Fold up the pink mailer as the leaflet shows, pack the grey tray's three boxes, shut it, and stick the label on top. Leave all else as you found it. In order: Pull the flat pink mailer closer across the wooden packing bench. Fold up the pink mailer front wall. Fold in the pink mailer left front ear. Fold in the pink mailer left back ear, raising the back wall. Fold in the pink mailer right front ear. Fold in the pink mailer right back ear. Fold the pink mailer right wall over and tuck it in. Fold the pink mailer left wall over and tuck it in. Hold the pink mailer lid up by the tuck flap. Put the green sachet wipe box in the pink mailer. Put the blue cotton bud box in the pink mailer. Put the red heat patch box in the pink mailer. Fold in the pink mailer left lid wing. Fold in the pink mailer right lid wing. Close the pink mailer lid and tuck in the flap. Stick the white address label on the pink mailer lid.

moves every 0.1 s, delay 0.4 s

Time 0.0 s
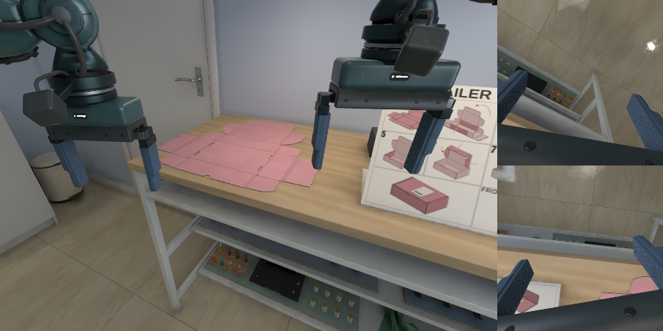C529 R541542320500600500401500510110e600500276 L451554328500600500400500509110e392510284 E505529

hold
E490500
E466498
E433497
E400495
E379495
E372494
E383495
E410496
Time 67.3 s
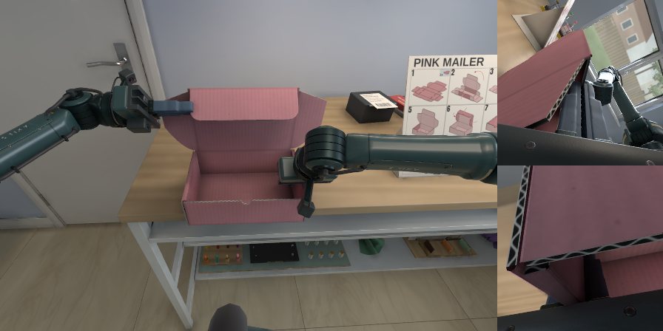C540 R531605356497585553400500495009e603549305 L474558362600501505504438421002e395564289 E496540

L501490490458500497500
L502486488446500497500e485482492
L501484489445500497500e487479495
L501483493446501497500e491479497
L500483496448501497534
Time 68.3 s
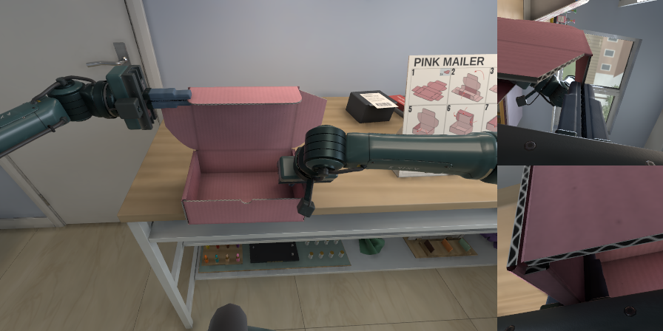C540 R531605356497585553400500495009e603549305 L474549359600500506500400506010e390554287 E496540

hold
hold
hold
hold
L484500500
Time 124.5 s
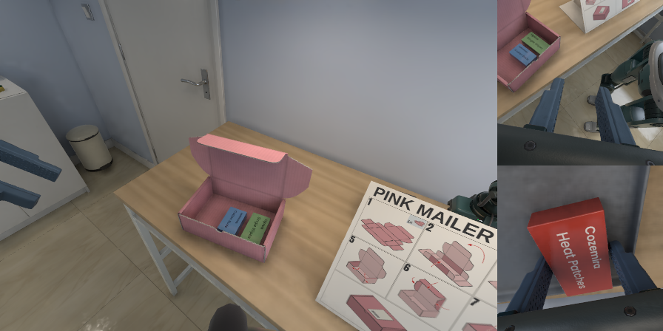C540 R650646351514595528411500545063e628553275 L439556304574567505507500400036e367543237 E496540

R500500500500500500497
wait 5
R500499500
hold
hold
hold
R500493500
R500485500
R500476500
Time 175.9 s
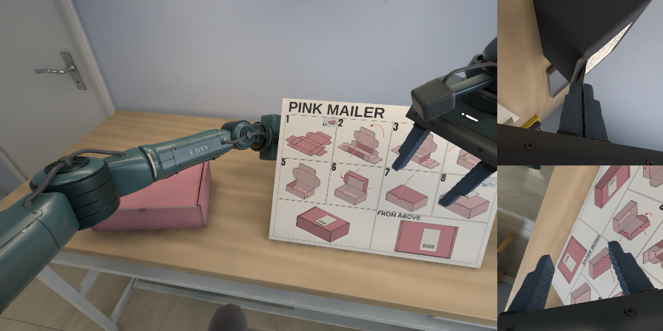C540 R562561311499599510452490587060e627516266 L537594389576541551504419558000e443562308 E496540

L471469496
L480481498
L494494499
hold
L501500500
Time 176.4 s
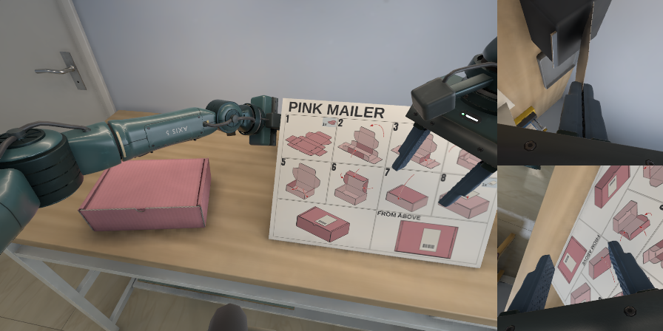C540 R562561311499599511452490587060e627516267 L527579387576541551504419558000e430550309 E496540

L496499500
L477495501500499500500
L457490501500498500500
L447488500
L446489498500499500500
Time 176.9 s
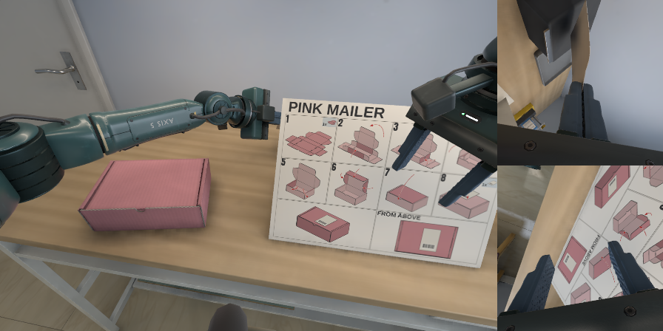C540 R562561311499599511452490587060e627516267 L525577387576541551505419559000e428549308 E496540

L448491493500498500500
L449493487500498500500
L450495481500498500500
L452498476500498500500
L454499472
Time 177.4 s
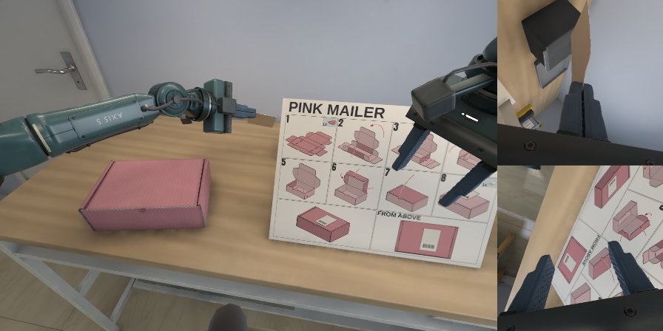C540 R562561311499599510452490587060e627516266 L499572385574541553503419559000e408549301 E496540

L455500470500499500500
L456500468500498500500
L457501467499498500500
L457502467499498500500
L458504467
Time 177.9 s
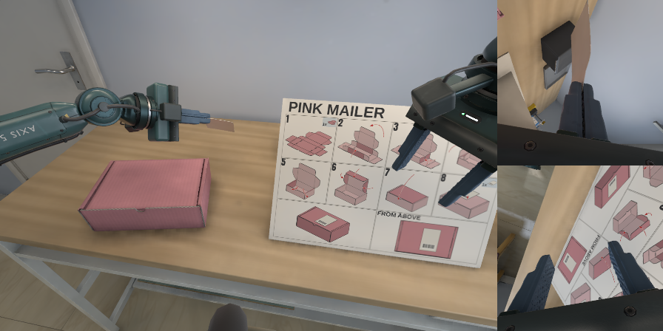C540 R562561311499599510452490587060e627516267 L473571372572541556500419558000e386549283 E496540

L459509466500499500500
L464511467500498500500
L479507480
L493503493
hold
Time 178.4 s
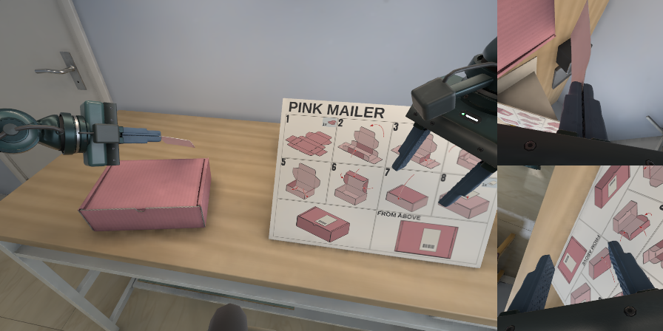C540 R562561311499599510452490587060e627516267 L449573353570541558498419559000e372550258 E496540

hold
L504504506
L506509510
L503515505497500500500
L499519496494500500500
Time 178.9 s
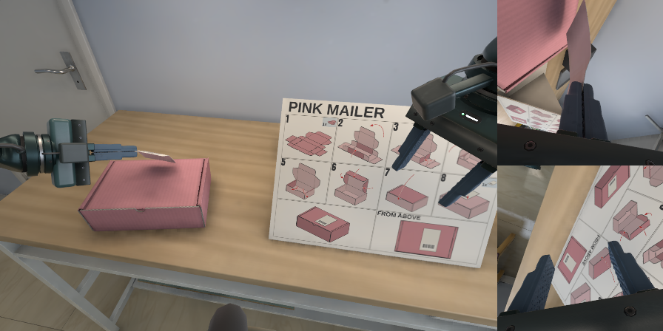C540 R562561311499599510452490587060e627516267 L444575348570541559497419559000e369549250 E496540

L497522489490500500500
L497524487485500500500
L498523489483500499500
L499520491483500499500
L499517493485500500500
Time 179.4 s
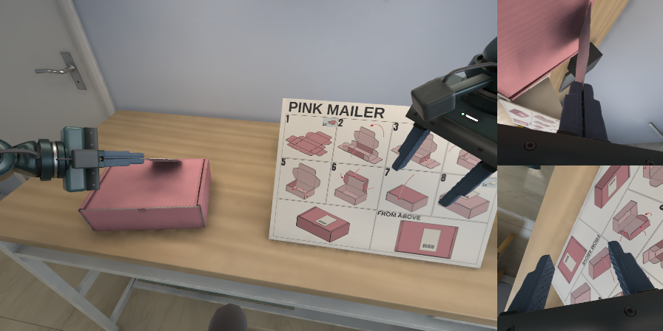C540 R562561311499599511452490587060e627516267 L445583348570546555497425566000e370551253 E496540

L500512496489500500500
L500506498
L500502499
L500502499499500500500
hold
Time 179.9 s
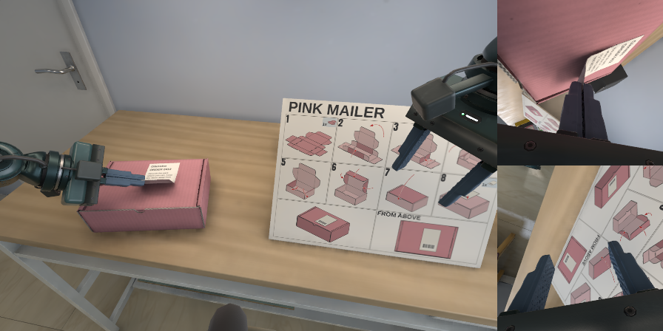C540 R562561311499599511452490587060e627516267 L444593344570558541496446584000e371551255 E496540

hold
L500500499
L500498498
L500497496
L500498495
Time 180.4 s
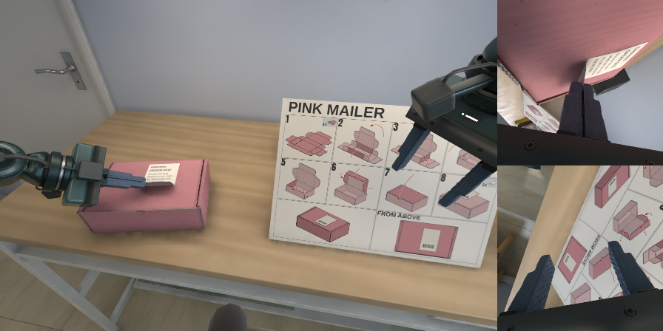C540 R562561311499599511452490587060e627516267 L444593344570559540496447585000e371552256 E496540

L500499494
L501501494
L500500496
L500500498500500500514
hold
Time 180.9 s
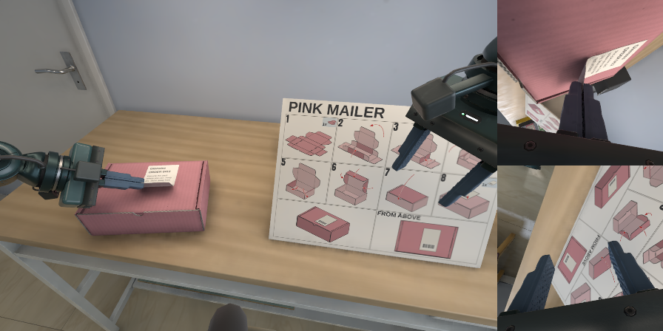C540 R562561311499599510452490587060e627516267 L444592341570559540496447585000e370551254 E496540

hold
hold
hold
hold
hold
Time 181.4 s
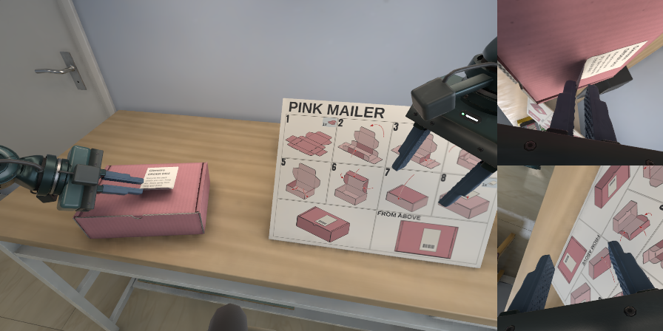C540 R562561311499599511452490587060e627516267 L444593340570559540496447585014e370551253 E496540

L500500495
L501501488
L501501482
L501500481
L500499488
L500500496
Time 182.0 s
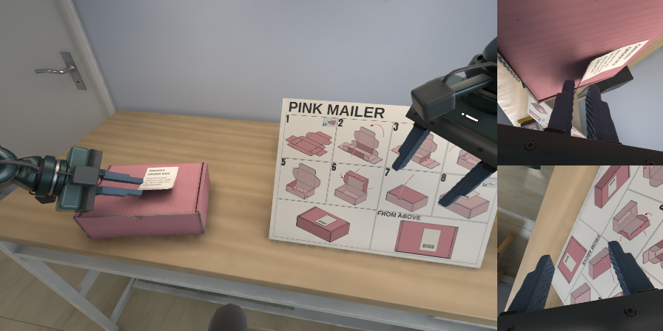C540 R562561311499599511452490587060e627516267 L444593338570559540496447585014e370550251 E496540

hold
hold
L500492509505512514526e504495520
L500485519510523528500e509491538
L501488526511526533500e515490549
L503497528511526533500e519490550
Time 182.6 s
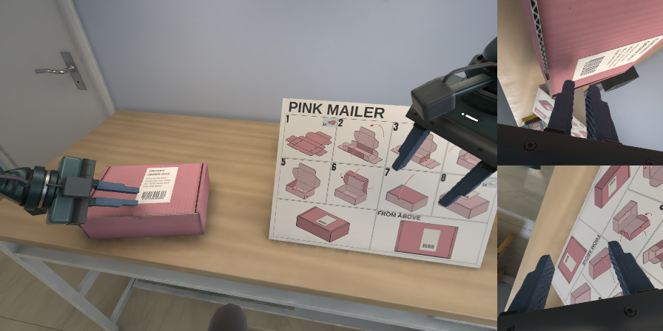C540 R562561311499599510452490587060e627516267 L445593333570559540496447585014e369550247 E496540

L504502528512526533500
L505506528512526533500
L505509528511526533500
L505510527511526533500
L504513525512526532500
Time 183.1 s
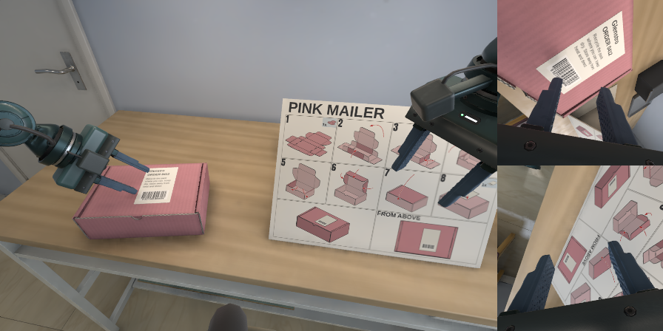C540 R562562311499599511452490587060e627516267 L445589344547584527557448564040e377545271 E496540

L503516521511524530500
L501516512507515518500e515497514
L500515504503505506500
L500509500
L500505499
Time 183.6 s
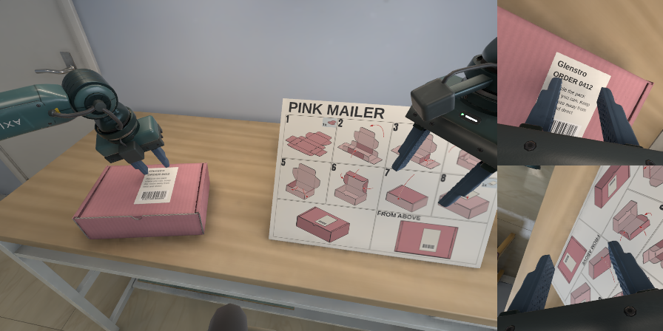C540 R562561311499599511452490587060e627516267 L447594359505594533598490516040e392540290 E496540

L500500499
L500494495
L502494481
L503498469500500500500
L501506476
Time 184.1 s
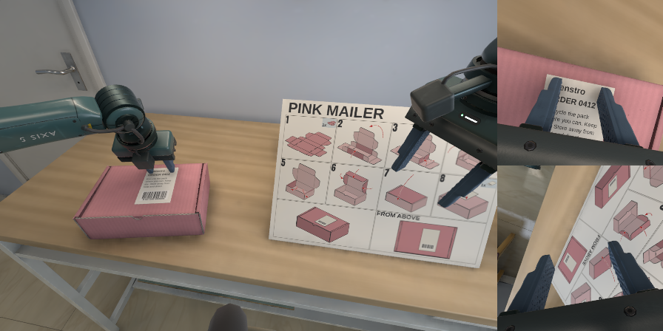C540 R562562311499599511452490587060e627516267 L447598361497592538600501507040e393540291 E496540

L500511491
L500509499
L501504500
L501499499
L501493496
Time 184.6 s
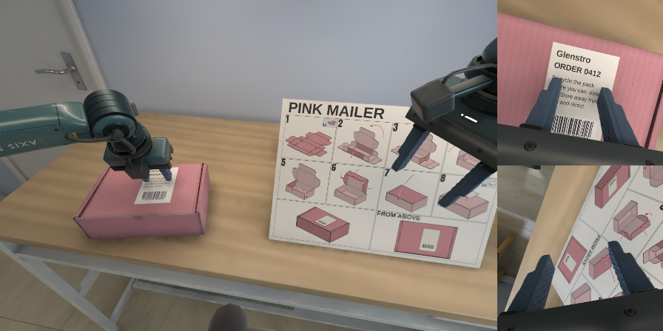C540 R562562311499599511452490587060e627516267 L448598351497593538600501507040e390540287 E496540

L502493483
L502498470
L501506476e493499492
L500511490
L500508499
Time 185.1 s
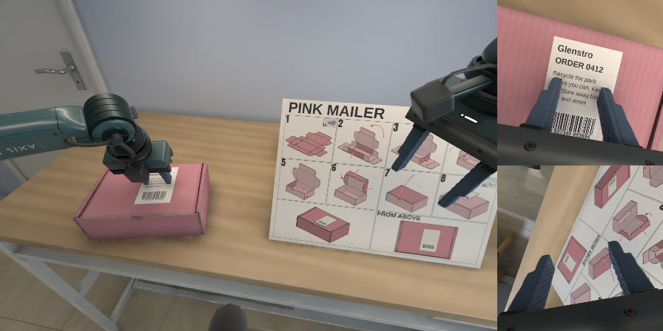C540 R562562311499599510452490587060e627516266 L448596350497593538600500507040e388540286 E496540

L500503500
L500498499
L500492499
L500491500
hold
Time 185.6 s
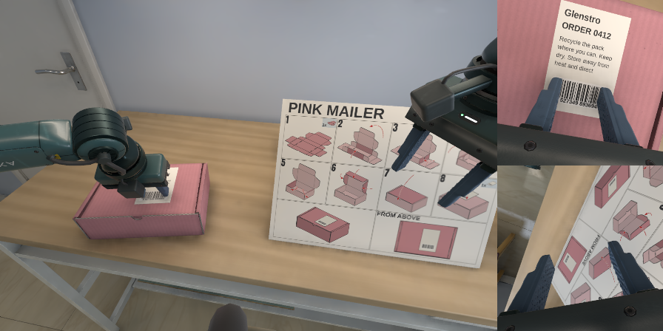C540 R562562311499599511452490587060e627516267 L449598342497592538600500507040e386540284 E496540

hold
hold
hold
L489480498500502500520
L476461495500505500500
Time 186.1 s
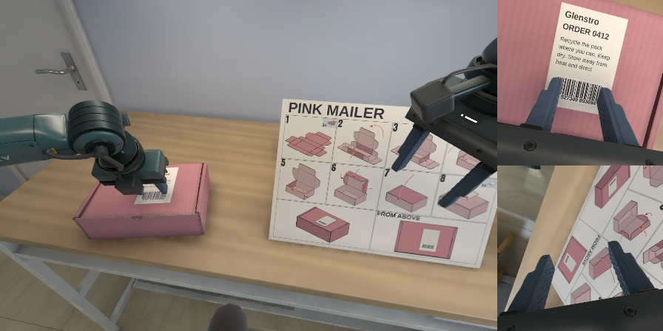C540 R562562311499599510452490587060e627516267 L449596341497593537600500507040e386539283 E496540

L463461493500506500500
L455471493500506500500
L449479495500506500500
L447484495500506500500
L446486495500506500500
L446487495500505501500
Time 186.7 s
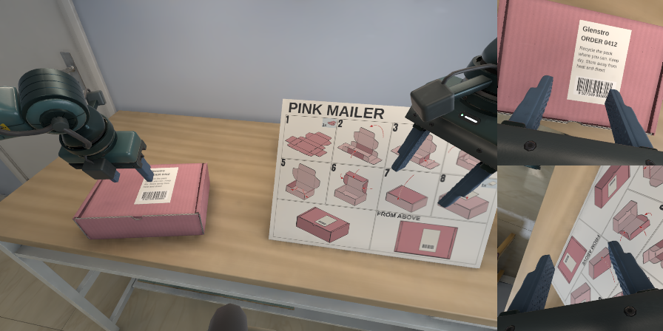C540 R562562311499599511452490587060e627516267 L437582339500593537600500500060e377536270 E496540

L446488494500505501500
L446487494500506500500
L446487495500506500500
L450488495500505501500
L469493497500503501500
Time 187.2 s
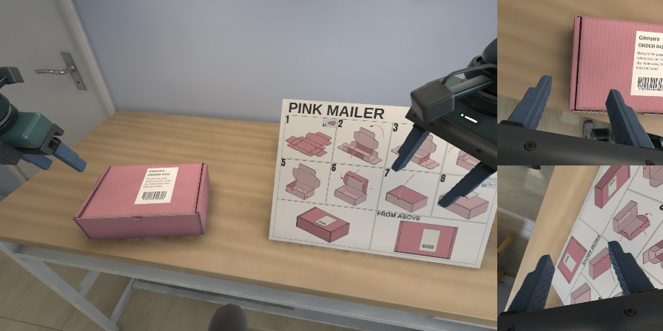C540 R562562311499599511452490587060e627516267 L408574336504593537599500490060e370539250 E496540

hold
L500500500
hold
hold
hold
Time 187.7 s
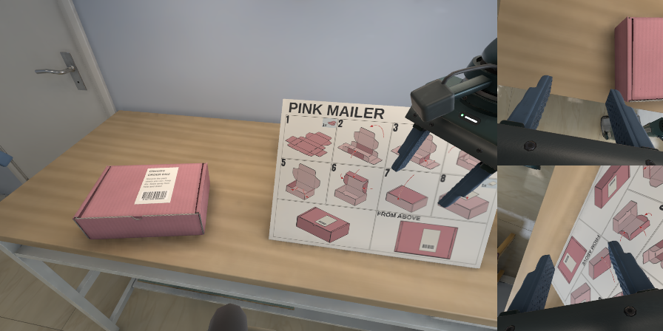C540 R562562311499599511452490587060e627516267 L386569333507593537598500481060e368540243 E496540

hold
hold
hold
hold
hold
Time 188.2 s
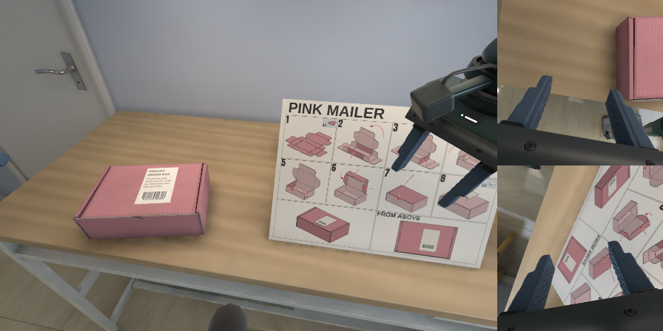C540 R562562311499599511452490587060e627516267 L386569333507593537598500481060e368540243 E496540

hold
hold
hold
hold
hold
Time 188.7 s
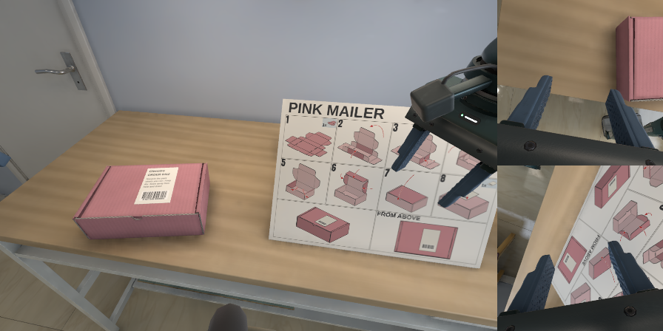C540 R562562311499599511452490587060e627516267 L386569333507593537598500481060e368540243 E496540

done
